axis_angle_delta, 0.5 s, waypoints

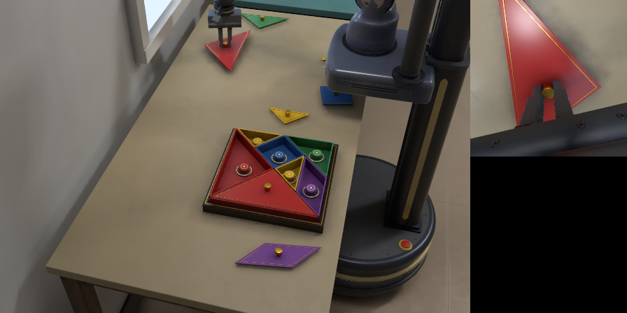R 543 -93 36, 0 1 -100, 96 29 0, 17. Base. Camera 55 1515 1075, 20 -70 -68, -97 -26 -2

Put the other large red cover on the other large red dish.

position: -2.7 7.4 6.5; rotation: -0.01 -0.01 -1.00 22.9; gripper: 0.0
base: 0.0 0.0 0.0
